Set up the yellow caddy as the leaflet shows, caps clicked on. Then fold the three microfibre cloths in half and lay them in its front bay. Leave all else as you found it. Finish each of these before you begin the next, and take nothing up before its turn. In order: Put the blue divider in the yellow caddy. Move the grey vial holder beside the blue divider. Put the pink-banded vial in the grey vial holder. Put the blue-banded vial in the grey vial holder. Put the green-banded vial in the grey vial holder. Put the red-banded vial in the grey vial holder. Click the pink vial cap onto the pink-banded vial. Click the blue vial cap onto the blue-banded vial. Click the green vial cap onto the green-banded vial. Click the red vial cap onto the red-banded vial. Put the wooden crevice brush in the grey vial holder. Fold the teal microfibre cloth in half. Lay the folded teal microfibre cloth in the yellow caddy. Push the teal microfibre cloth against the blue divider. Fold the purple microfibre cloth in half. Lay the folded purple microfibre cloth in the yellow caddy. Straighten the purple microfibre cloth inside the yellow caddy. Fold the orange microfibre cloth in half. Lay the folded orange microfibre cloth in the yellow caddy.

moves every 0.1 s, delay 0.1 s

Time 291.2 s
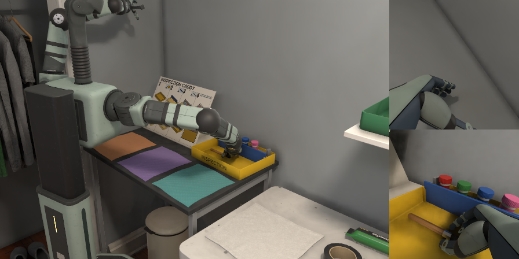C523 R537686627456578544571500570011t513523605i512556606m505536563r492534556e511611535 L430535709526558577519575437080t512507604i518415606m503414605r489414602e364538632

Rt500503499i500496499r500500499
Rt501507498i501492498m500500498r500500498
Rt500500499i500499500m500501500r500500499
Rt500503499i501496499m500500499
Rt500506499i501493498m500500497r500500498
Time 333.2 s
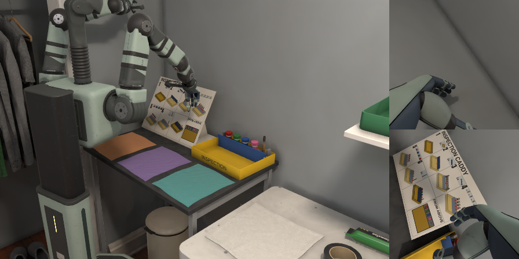C523 R494633640501600501531499595056t512505605i520574606m505574606r492534555e450539580 L430535709526558577519575437080t512507604i518415606m503414605r489414602e364539632

R484497506500497501500e483503513
R492499502
hold
hold
hold
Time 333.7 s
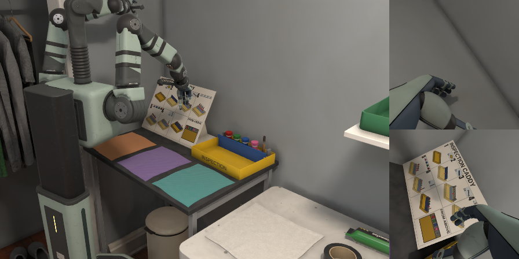C523 R487632643500600500527500596059t512503605i520575606m505576606r492534555e441540586 L429535709526558577519575437080t512507604i518415606m503414605r489414602e364538632

hold
hold
hold
R500499499
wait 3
B498498497
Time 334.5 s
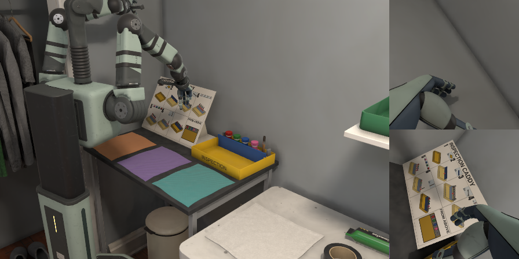C523 R487632643500600501527500596059t512503605i520575606m505576606r492534555e442540585 L430535709526558577519575437080t512507604i518415606m503414605r489414602e364538632

B492490490
B483480480
B474471470
B467463462
B462458456
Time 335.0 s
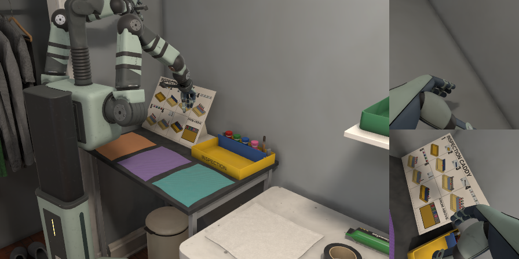C523 R493632629500600500532500595059t512503605i520575606m505576606r492534555e445540572 L439535699530559575515575435080t512507604i518415606m503414605r489414602e370538623

B460455453
B459455452
B461458455
B465462459
B472468466
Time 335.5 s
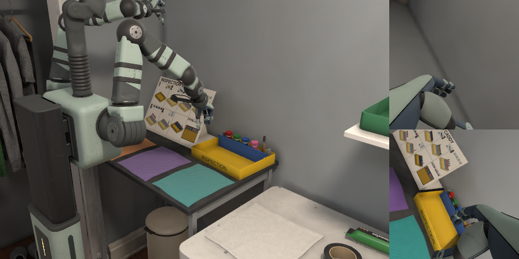C523 R509632577500600501548499588059t512503605i520575606m505576606r492534555e452540531 L469534654543558569504575434080t512507604i518415606m503414605r489414602e386538595

B480476475
B488486486
hold
hold
hold
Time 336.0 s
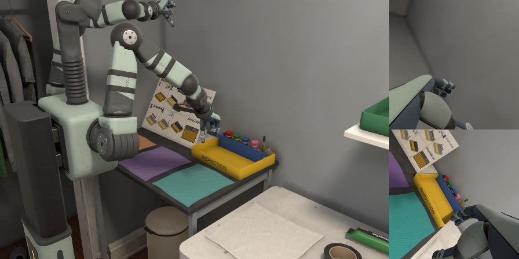C523 R513632552500600501555499583059t512503605i520575606m505576606r492534555e452540513 L479534633548558566499575434080t512507604i518415606m503414605r489414602e392539581

hold
hold
hold
hold
hold
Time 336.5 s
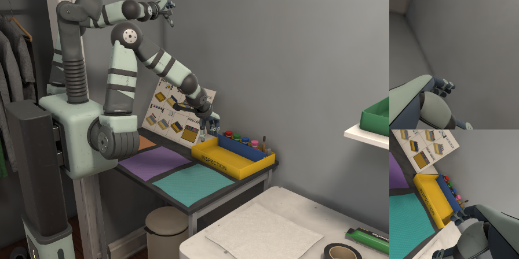C523 R513632554500600501555499583059t512503605i520575606m505576606r492534555e452540513 L478534634548558565499575434080t512507604i518415606m503414605r489414602e392538581

hold
hold
Ri500501500
Rt500497500i499504500m500502500r500499503
Rt500493500i499509500m499506500r500497516
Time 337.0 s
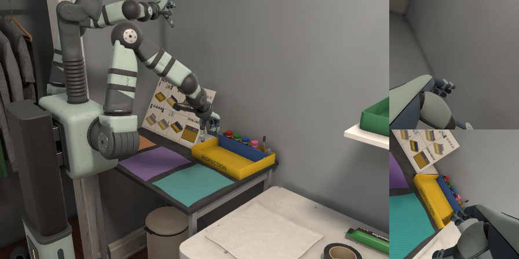C523 R513632554500600501555500583059t512503605i520575606m505576606r492534555e452540513 L478535635548558565499575434080t512507604i518415606m503414605r489414602e392538581

Rt500489499i498511499m499510500r498515539
Rt500489499i498509499m498512500r497544544
Ri499505499r497557529
Rr500543508
hold
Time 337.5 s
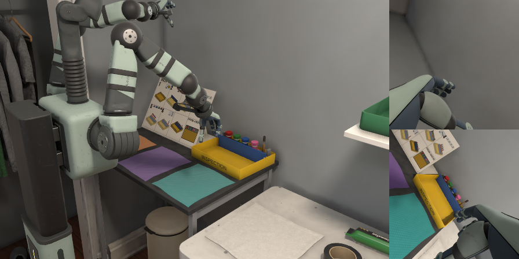C523 R513632554500600501555500583080t512490603i518588605m504588606r489569604e452540513 L478535635548558565499575434080t512507604i518415606m503414605r489414602e392538581

Rr501507498
Rt500502501i500498501m500497500r500500499 L498501498m500501501r500501500
R499502499r500499500 L499506497499502502500
R499504499t500503501r500498500 L499512495498503504500t500499501m500502500r500502500
R499506500t500505502i500501500m500501500 L499518494497505505500t500496501m500500499
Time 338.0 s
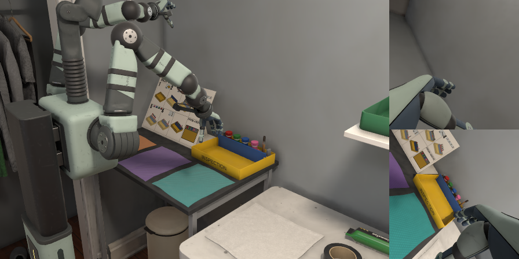C523 R513632554500600501555499584080t512491604i518587605m503587606r490588602e452540513 L478536634548559564497575434079t512507604i518415606m503415606r489414602e391538581

R499508500t500502501i500501500m500501500r500499500 L500524492496506506500t500498500i500498499
R498510500r500499500 L500530490495507508500i500502500m500501500r500501500
R499511499t500505501i500497501m500498500r500498500 L501533488495508509500t500496501i500501501m500503501r500502500
R499511499t500501500i500498501m500499500 L501533488495509510500t501500500i500501500m500501500r500501500
R499511500i500497500m500496500r500498500 L501533488494509510500t500499500i500501500r500502500
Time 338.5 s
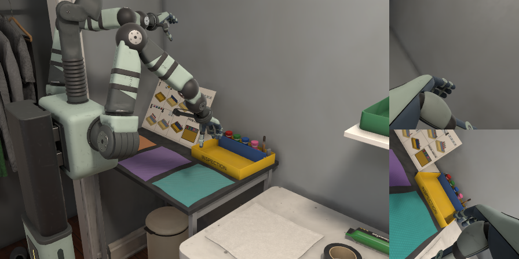C523 R513637554500600501555500583079t512495605i518586605m503587606r490586602e456541515 L479550629547570554480568430075t512504605i518416605m503416605r489416602e387538586

R499512500t500502500i500499500m500500499 L501533488494508509500t500495501i500503501m500501500r500501500
R499511499t500499500i500503499 L501533488495508509500t500499500i500502500m500502500r500502500
R499511499t500500499i500502499m500498500r500498500 L501534489495508510500t500499500i500501500m500501500
R499511499t500500499m500496500 L501534488494509510500t500494500i500503500m500502500
R499512500 L501533488494509509500t500501499i500500499
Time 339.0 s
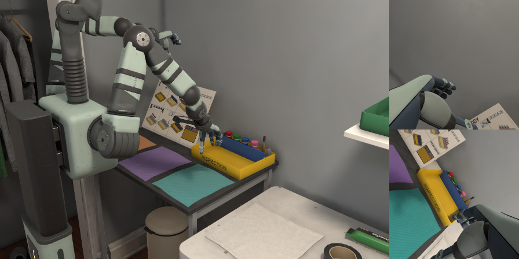C523 R513644554500600501555500583075t512496605i518582606m503586605r490584602e460543517 L480570622540583539457555429070t513501605i518419606m503418605r489418602e385539592

R499511500t500501500i500502499m500497500r500498500 L501533488495508509500t500502500i500499500m500501500r500501500e505506516
R499511499i500503498 L501534488495508509500t500496500i500503500m500503500
R499511499t500502500m500498500r500498500 L502534488494509509500t500500499i500502500m500502500r500502500
R499511499t500506501i500506499 L502533488494509509500t500497500i500502500m500501500
R499512499t500501500i500508498r500498500 L501533488495508510500t500502500i500499500m500501500
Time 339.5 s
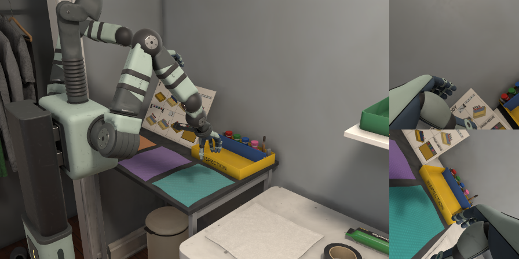C523 R513650554500600501555499583070t513498604i517579607m503581605r490581602e466545520 L481589615530592524437538432063t513497605i518421606m503421605r489420602e386542599

R499512500t500501500i500503498m500499500 L501534488495508510500i500501500r500501500
R499511500i500498499m500498500r499498500 L502534488495508509500t500501500m500502500r500502500
R499511499t500501500i500496500 L502534488494508509500t500497500i500501500m500501500
R499511499i500495500m500498500r500498500 L502534488494509509500t500502500i500499500
R499511499t500503500i500498500 L502533488495509509500t500501500r500501500
